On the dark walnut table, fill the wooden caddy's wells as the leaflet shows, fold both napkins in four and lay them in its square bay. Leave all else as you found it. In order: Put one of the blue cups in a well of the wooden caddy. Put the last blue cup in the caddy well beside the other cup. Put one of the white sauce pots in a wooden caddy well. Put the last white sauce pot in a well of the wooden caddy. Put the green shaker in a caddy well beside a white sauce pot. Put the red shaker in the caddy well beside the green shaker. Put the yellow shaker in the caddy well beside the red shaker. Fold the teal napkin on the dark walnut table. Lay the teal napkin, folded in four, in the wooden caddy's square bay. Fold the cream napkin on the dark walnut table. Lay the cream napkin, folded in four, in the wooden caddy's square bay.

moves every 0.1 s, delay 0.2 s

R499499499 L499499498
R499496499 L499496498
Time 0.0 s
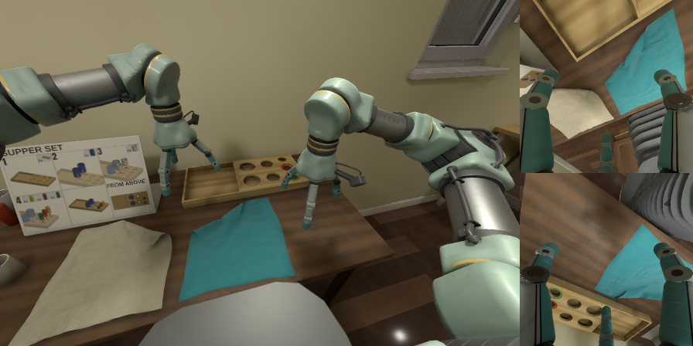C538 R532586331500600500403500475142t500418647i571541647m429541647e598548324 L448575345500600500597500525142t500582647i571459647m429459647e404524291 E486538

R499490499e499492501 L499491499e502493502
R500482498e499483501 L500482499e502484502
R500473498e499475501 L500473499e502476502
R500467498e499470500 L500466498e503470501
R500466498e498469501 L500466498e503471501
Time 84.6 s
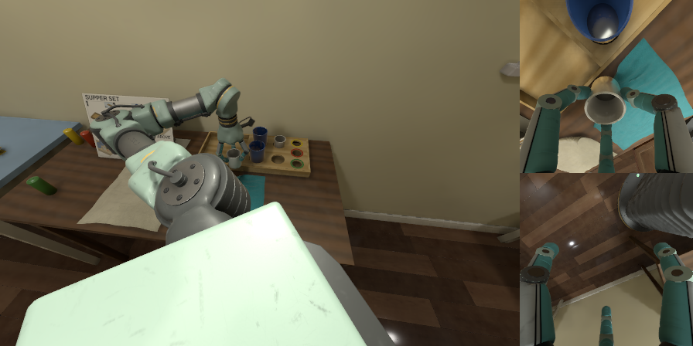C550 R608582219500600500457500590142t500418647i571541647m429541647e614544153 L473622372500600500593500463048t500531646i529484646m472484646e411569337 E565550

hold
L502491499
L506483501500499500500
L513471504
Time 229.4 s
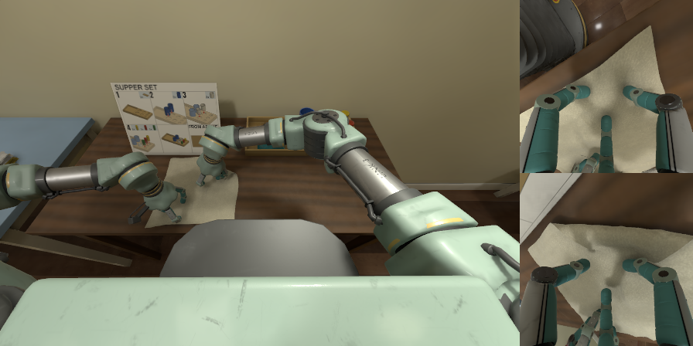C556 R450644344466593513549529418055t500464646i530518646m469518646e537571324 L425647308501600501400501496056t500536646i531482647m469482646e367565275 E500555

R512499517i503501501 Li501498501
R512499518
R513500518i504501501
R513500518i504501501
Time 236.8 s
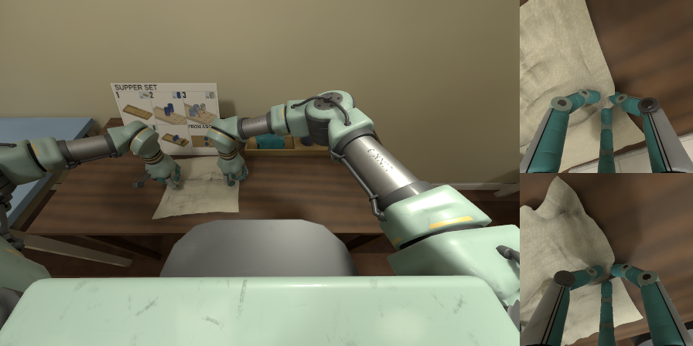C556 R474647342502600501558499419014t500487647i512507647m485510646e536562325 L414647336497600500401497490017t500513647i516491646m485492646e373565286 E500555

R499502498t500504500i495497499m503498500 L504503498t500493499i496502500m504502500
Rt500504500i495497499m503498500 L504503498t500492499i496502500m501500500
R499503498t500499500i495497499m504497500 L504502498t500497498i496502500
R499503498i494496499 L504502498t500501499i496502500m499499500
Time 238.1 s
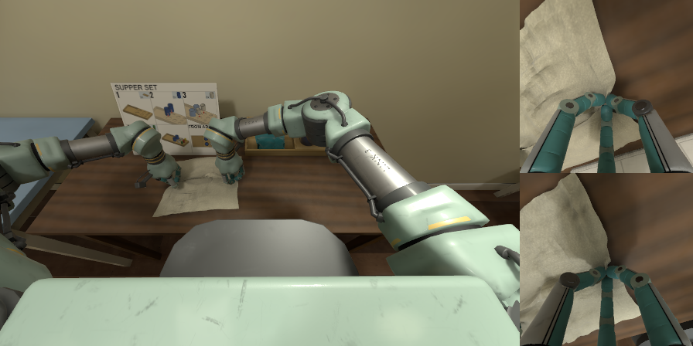C556 R473647342503600501558499419002t500491647i508504647m493506647e535562325 L415647336497600500401497490003t500507646i509495645m490495645e373565286 E500555

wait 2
R500498498 L502498499
R500494498 L502493499
R499485498 L503485499
R499477498 L503477499
R500476498 L503476498
R500481498 L502480499
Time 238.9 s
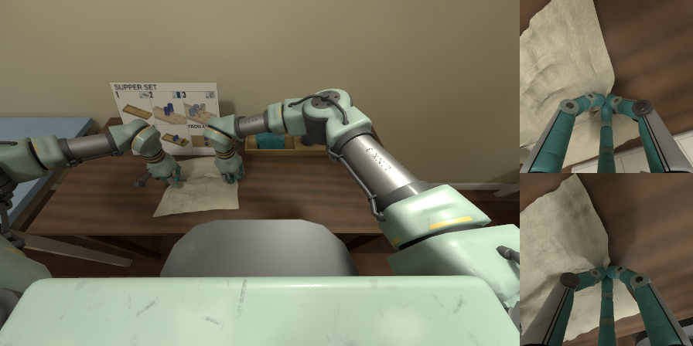C556 R473644341503600500558499419002t500491647i508504647m493506647e535560325 L416644335497600500401497490003t500507646i508494646m490495645e373563285 E500555

R501489499
R501494500 L501494500
hold
L501498499
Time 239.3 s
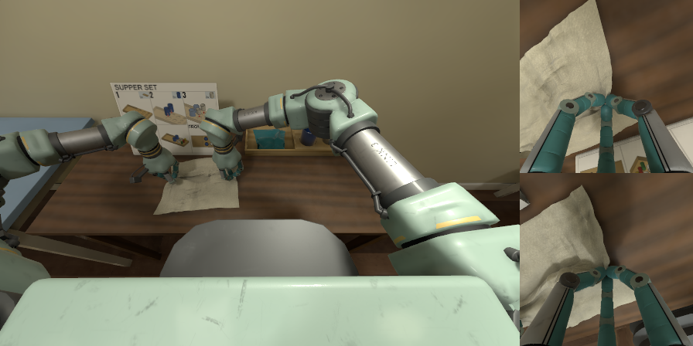C556 R472639341503600501558499419002t500491647i508504647m493506647e536557325 L416639336497600500401497490003t500507646i508494646m490495645e372561286 E500555

hold
hold
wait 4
R502493499 L502492500
R504484500 L503483501
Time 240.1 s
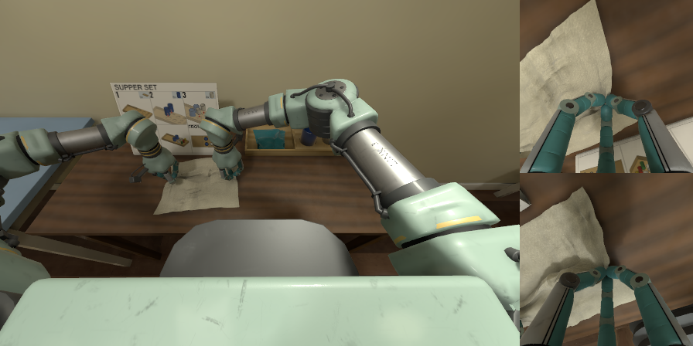C556 R472639341503600500558499419002t500491647i508504647m493506647e536556325 L416639336497600500401497490003t500507646i508494646m490495645e373561285 E500555

R508469501500501500500 L506468503500501500500
R511455503 L508455504
R513445504500501500500 L510445506
R515441505501501500500 L512440507501501500500
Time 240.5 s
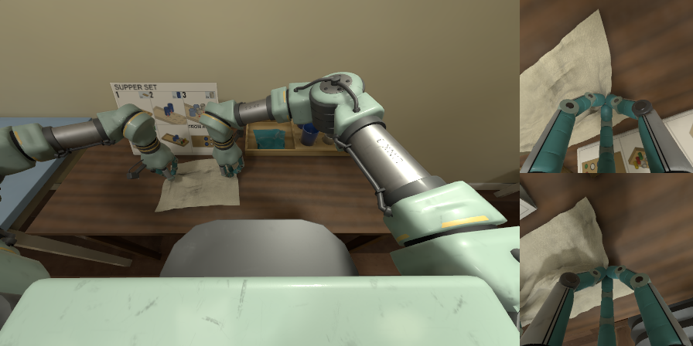C556 R475629342503600501558499418002t500491647i508504647m493506647e538551326 L418629337497600500400497491003t500507646i508494646m490495645e373557286 E500555

R519443506502502500500 L515443510503502500500
R524449509505502500500 L520449512505502501500
R531459513509502500500 L528459517509502501500
R537469517513502500500 L536468521513502501500e518485520
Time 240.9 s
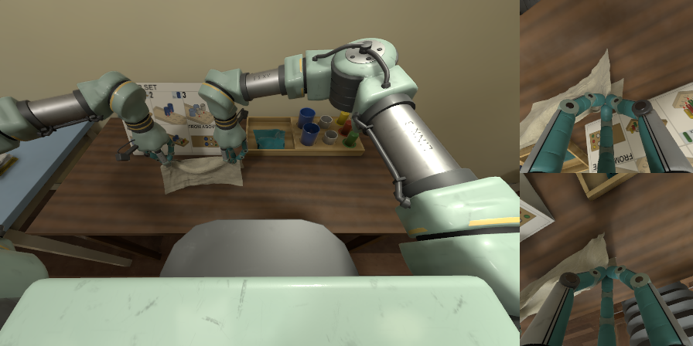C556 R480613345503600503556501417002t500491647i508504647m493506647e545538326 L422613340497600502400497493003t500507646i508494646m490495645e374549289 E500555

R544480521517502501500 L544479525517502501500
R550488524520502501500 L550487528520502500500
R553493526522502501500 L553493531522502500500
R554496527522502500500 L554495532523502500500
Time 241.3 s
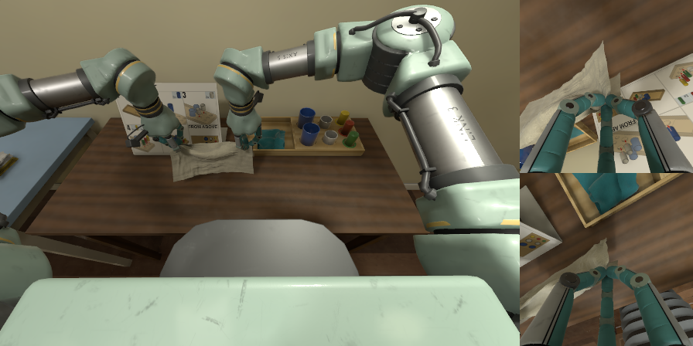C556 R495605353502597523554518418002t500491647i508504647m493506647e558530325 L436605350496597522400497494003t500507646i508494646m491495645e380545296 E500555

R550499527522502500500 L551499531523502500500
R544504526521502500500 L545504530521502500500
R532515524518501501500 L533515527518502500500
R520524519514501501500 L520525522514501500500
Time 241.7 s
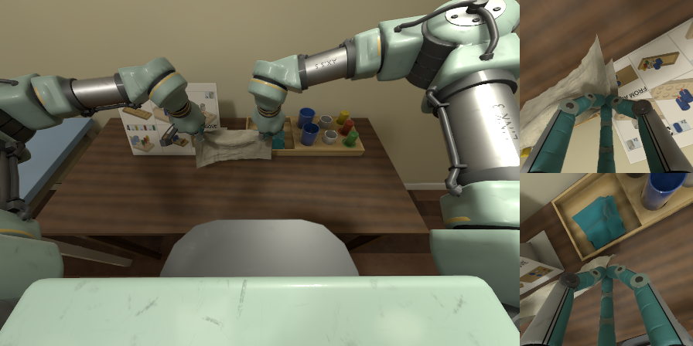C556 R509605362502590544552536423002t500491647i508504647m493506647e572528323 L450605361496590543400497496003t500507646i508494646m491495645e389548305 E500555

R510532507509500500500 L510531508510501500500
R504533492506500500500 L504533492e501522500
R501530474502500500500 L501529474
R500524461500500500500 L500524461500500500500
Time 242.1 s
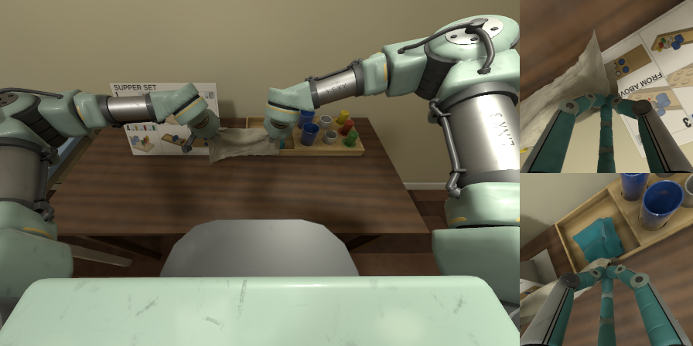C556 R514614367502584555552546428002t500491647i508504647m493506647e576535323 L455614366496584554400497497003t500507646i508494646m491495645e393555307 E500555

R501518452497500500500 L500518452497500500500
R501514448495500500500 L501515448495500500500
R501514448494500500500 L500514448494500500500e497500497
R501515449494500500500 L500515449493500500500e498495499
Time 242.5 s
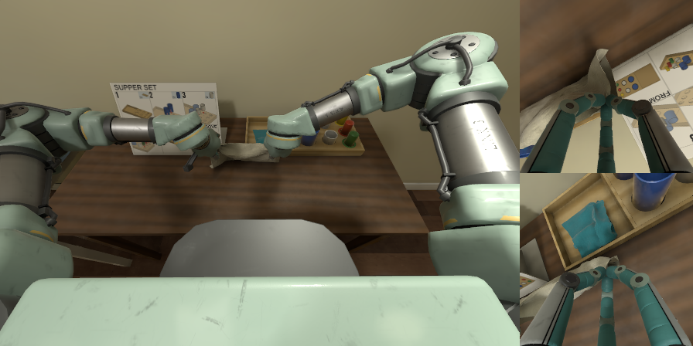C556 R514621353502585553552545427002t500491647i508504647m493506647e575539324 L456621352496585553400498497003t500507646i508494646m491495645e391559305 E500555

R501517451493500500500 L500517451493500500500e502491502
R501520453493500500500 L501519453493500500500e505493504
R501523456492500500500 L501522456492500500500e506496505
R501525460491500500500 L501525460492500500500e509499506
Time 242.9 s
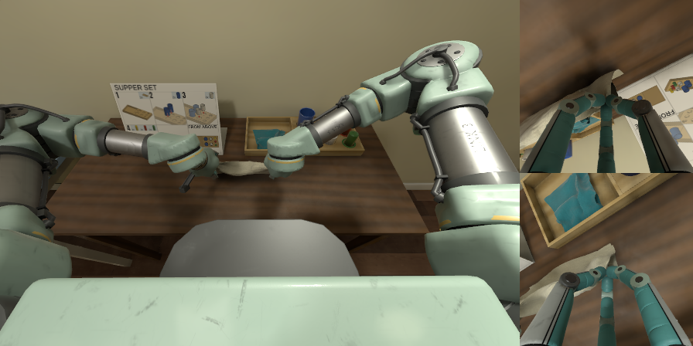C556 R514627337502588547552539424002t500491647i508504647m493506647e573542325 L456627336496588547400498497003t500507646i508494646m491495645e391557306 E500555

R501527465491500500500 L500527465491500500500e508506504
R500528469491500500500 L501528469491500501500e507509505
R500528474492500500500 L500528473492500501500e506511504
R500526478493500500500 L500526478493500500500e507513502
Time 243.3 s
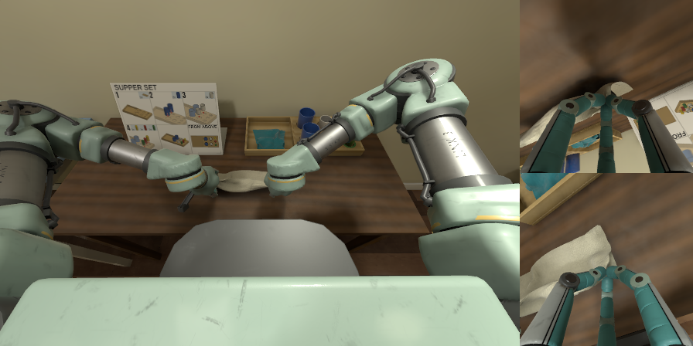C556 R515636325502592538552532420002t500491647i508504647m493506647e571550326 L456636324497592538400497497003t500507646i508494646m491495645e393558307 E500555

R501520484495500500500 L501520483494500500500
R501514488496500500500 L501514488
L501507493497500500500
hold
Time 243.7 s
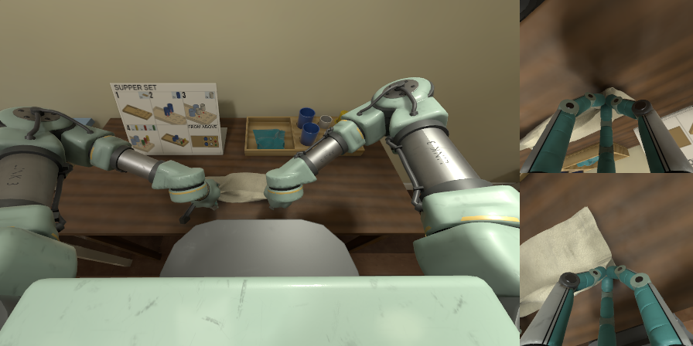C556 R515644319502595532552526419002t500491647i508504647m493506647e570557326 L456644318496595532400497497003t500507646i508494646m491495645e395562308 E500555

hold
L500499499
hold
hold
Rt500513492i481490487m515490488 Lt500488493i485509490m513508491
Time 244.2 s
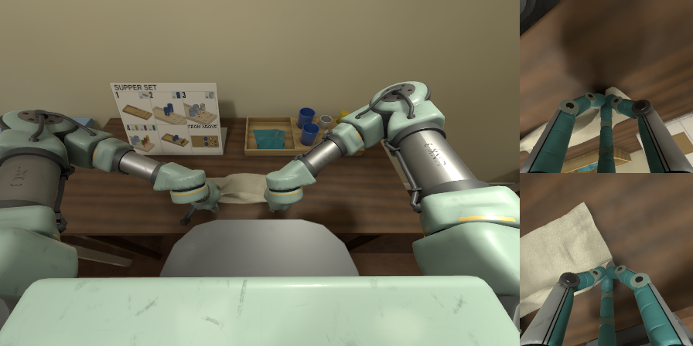C556 R515645318502595531552525418002t500491647i508504647m493506647e570558326 L456645317497595530400497497003t500507646i508494646m491495645e395562308 E500555

Rt500503496i493497493m504496494 Lt500499497i496503496m504502497
Rt500490499i507505498m491503499 Lt500512500i508497500m493496501
Rt500486501i513508500m487506501 Lt500516501i512494501m489494502
Rt500485501i514509501m486507502 Lt500515501i513493502m488493502
Rt500493501i509505502m492505502 Lt500507500i507496501m493496501
Ri503502500m497502500 Lt500502500
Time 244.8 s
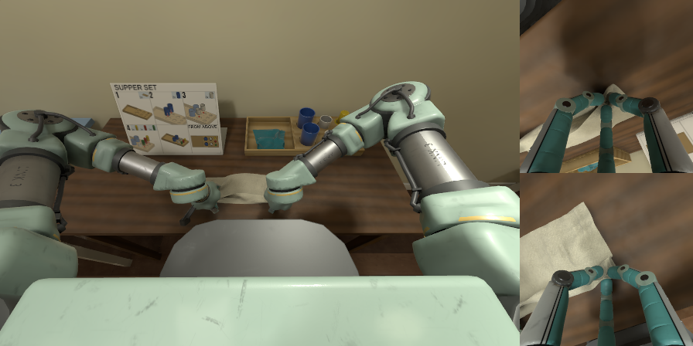C556 R515645318502595531552525418021t500480646i515509646m485509646e570558326 L456645317497595530400497497022t500520646i516491646m484491646e395562308 E500555

hold
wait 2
R503495498499500500500 L498494497499500500500
R505489498497500500500t500496500i504502501m496502501 L496488494497500500500t500505500i504497500m496498500e491497494
R508480500493501501500t500487500i511507501m489506501 L493479490493501499500t500513500i512493500m489493500e483496487
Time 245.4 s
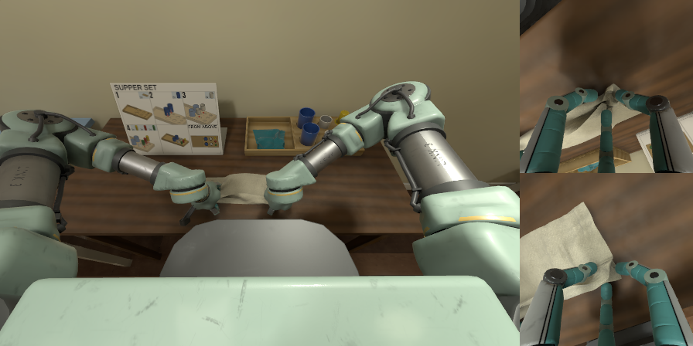C556 R515645318502595531552525418032t500476647i521512646m480512646e571558326 L456645317496595530400497497031t500524646i520488646m480488646e394562308 E500555

R507473504490503501500t500480500i518510500m482510500 L493473486490503499500t500520500i518489500m482490500e481491486
R497474515488507502500t500481500i517510500m483510500 L499474485488507500500t500519500i517490500m483490500e487488492
R484479528489512503500 L509479486489512501500
R471486540490517503500 L520486489490516501500
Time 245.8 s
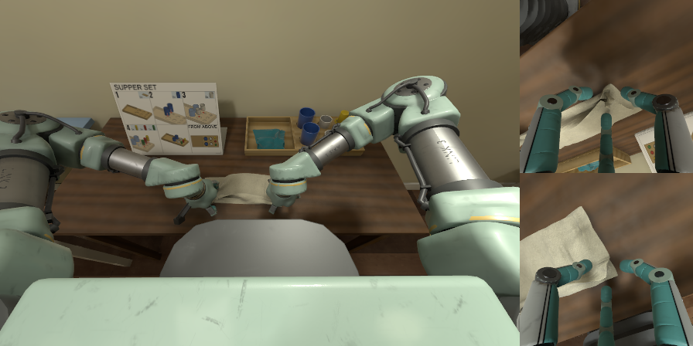C556 R517639319502597523550519415061t500460647i533519647m467519647e577552325 L454639314498597523400498499062t500540647i533481646m467481647e389559304 E500555

R461491547492519503500 L528491492491519501500
R454493549492521503500 L534494495492521501500
R449494547493521503500 L538494497493522501500
R444494541494521503500 L543494502493521501500e544494524
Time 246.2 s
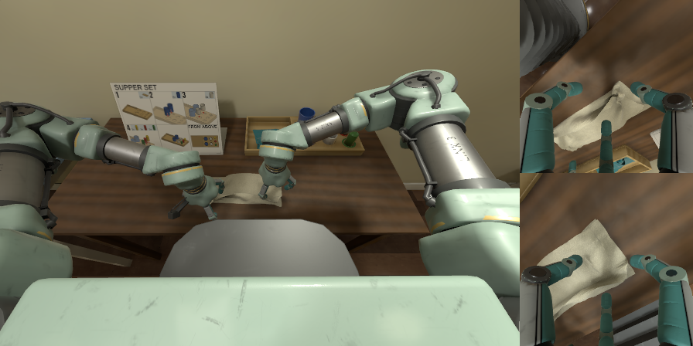C556 R507635331502599511533510406079t500452647i541524647m459524647e570553326 L460634310500599511402498518079t500548646i541476646m459476646e395557309 E500555

R442495533494520503500 L547495506493520501500e547494524
R449495523496516502500 L543496509495516501500e543495520
R461497513497512502500 L534497508496512501500e532498514
R477497506 L521497505e519498508
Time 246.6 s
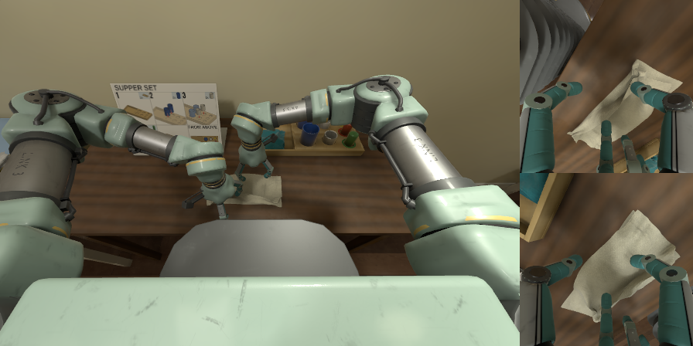C556 R488634344501600502510502401079t500452647i541524647m459524647e552556327 L474634311500600503409499541080t500548647i541476646m459476646e410556317 E500555

Le509497504
hold
hold
R501497499500500500500
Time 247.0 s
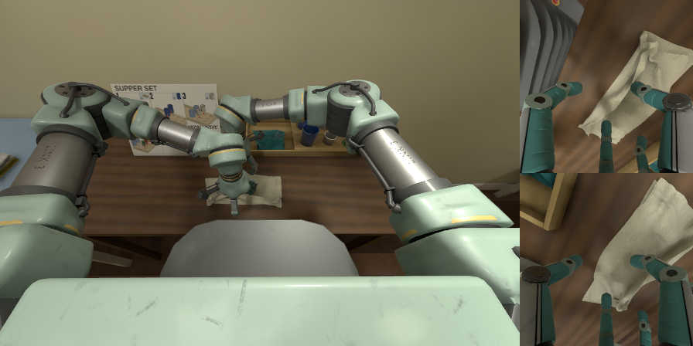C556 R480633346500600500502500400079t500452647i541524647m459524647e546557327 L481633313500600500412500548080t500548647i541476646m459476646e415554319 E500555

hold
hold
R501502499 L501502500
R501507498 L502506500499500500500
R502514498501499500500 L503514501498499500500
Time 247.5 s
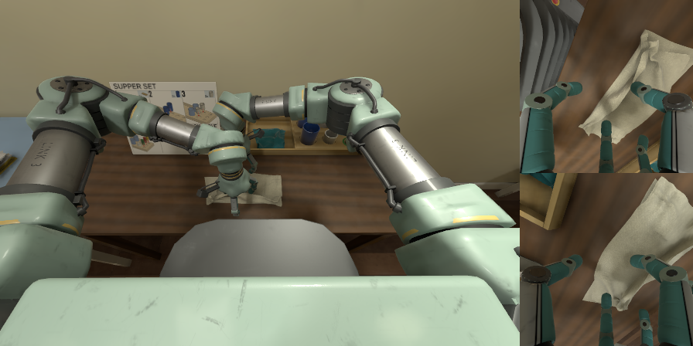C556 R480632346500600500502500400079t500452647i541524647m459524647e546556327 L481632313500600501412500548080t500548647i541476646m459476646e415553319 E500555

R503520497502498500500 L504521501
R503524498 L505524501498499500500
R503525498502498501500 L504525501498499500500
R502522498 L503522500
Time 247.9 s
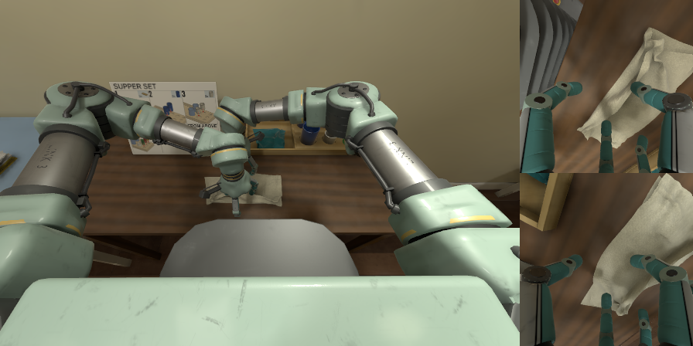C556 R481637346501600501503501400079t500452647i541524647m459524647e546560327 L482637314500600499412501547080t500548647i541476646m459476646e416558319 E500555

R502517498 L501518499
R501512498 L501512499
R501507499 L501508499
hold
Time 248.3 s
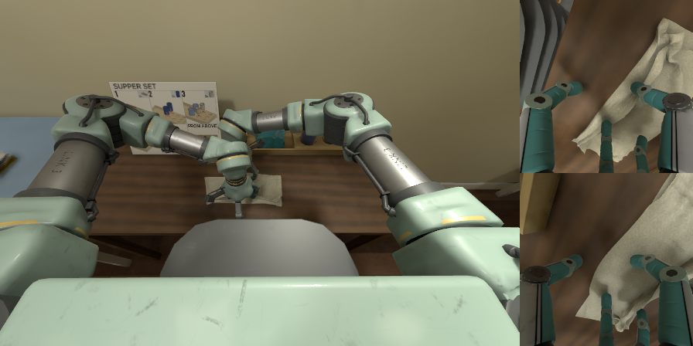C556 R481644346500600502505502400079t500452647i541524647m459524647e546564326 L483644314500600497411501546080t500548647i541476646m459476646e417563319 E500555

R501501499
hold
Ri501500500m499500500
Lm499499500
hold
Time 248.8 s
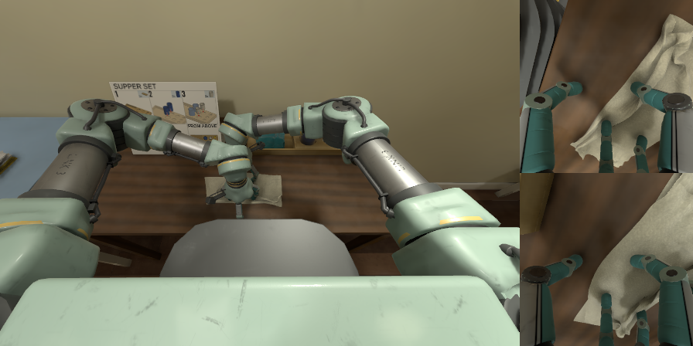C556 R481646346500600502505502400079t500452647i541524647m459524647e546565326 L483646314500600497411501546079t500548646i541476646m459477646e417564319 E500555

hold
R501501499 L501501499m499499501
hold
Ri502501500m499501500 L501502499m498499501
hold
L500502499
hold
R501501499m499501500 Lm497498501
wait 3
R501502499m499501500 Lm496498501
Rt500505500i496498500m504498500 Lt500495500i496503500m504502500
R501502498500500500500 L500502500
Rt500505499i496497500 L500502500500500501500t500495500i496503500
R501501497499500500500t500505500i496497501m504498501 L500502500t500495500i496502500m504503500
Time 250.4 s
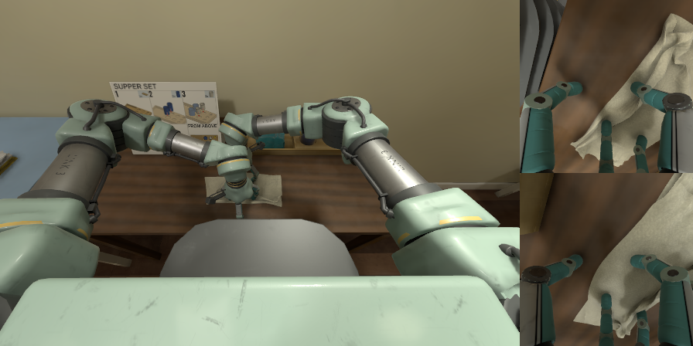C556 R481646346500600502505502400077t500455647i541524646m459523646e546566326 L483646315501600498411502546076t500546646i539477646m460477646e417564319 E500555

Rt500505500i496498500m504498500 L500502500t500495500i496502500m504503500
R500501497t500505500i496498500m504498500 L500502501500500500500t500495500i496502500
R500502497t500505500i496498500m505498500 Lt500495500i496502500m504503500
Rt500505500i496498500 L500502501501500500500t500495500i496502500
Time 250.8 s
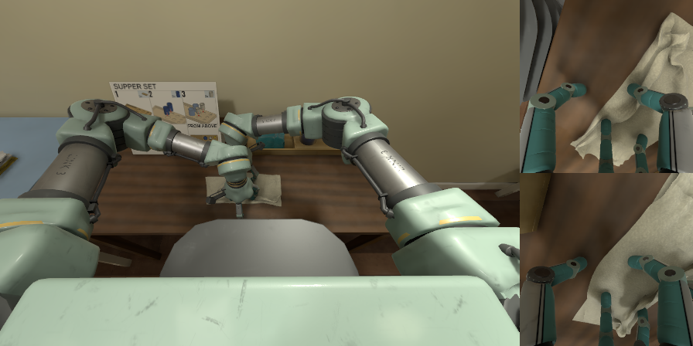C556 R481646346500600501505501400067t500461647i537521646m462521646e546566326 L483646315500600498411501546067t500542646i535480646m463478646e417564319 E500555

R501501497499500500500t500505500i496498500m504498500 Lt500495500i496502500m503503500
R501501497t500505500i496498500m504498500 L501502501t500495500i496502500m503503500
R501501497t500505500i496498500m504498500 L501502501500500500500t500496500i496502500m503503500
R501501497t500505500i496499500m504499500 Lt500496500i496502500m503502500
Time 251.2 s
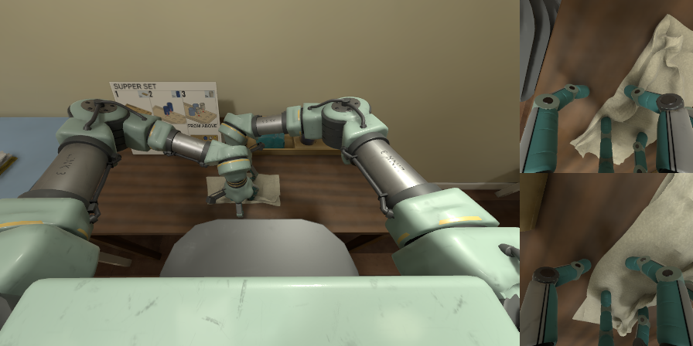C556 R481646345500600500505500400058t500467647i534519646m465519646e546566326 L483646316500600500411500546058t500537646i530482646m467480646e417564319 E500555

R501501497t500505500i496499500m504499500 L500502500500500500500t500496500i496502500m503502500
R501501497t500505500m504499500 L500502501t500496500i496502500
R501501497t500505500i497499501m504499501 Lt500496501i496502501m503502501
R501502497499500500500t500505500i497499501m504499501 L500501501500500500500t500496501i496502501m503502501
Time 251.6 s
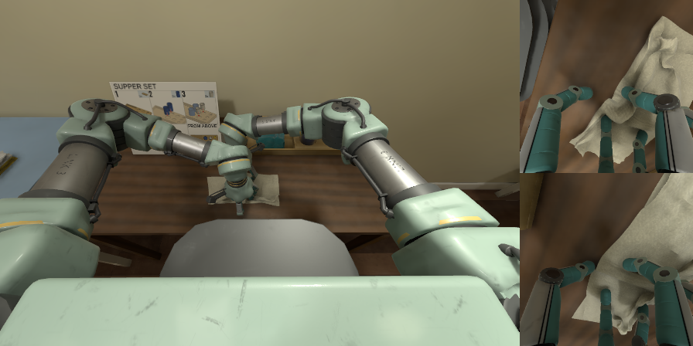C556 R481646344500600500505500400049t500474646i530517646m469517646e546566326 L483646316500600500411500546049t500533646i526485646m470482646e417564319 E500555

Rt500505500i497499500m504499500 L501502501501500500500t500496500i496503500m503502501
R501502497498500500500t500505500i496498500m505498500 L501502501502500500500t500495500i495503500m504503500
R501502497498500499500t500505500i496498500 L500502501502500500500t500495500i495503500m504503500
R501502497498500499500t500505500m504499500 L500502501502500500500t500495500i495503500m504503500
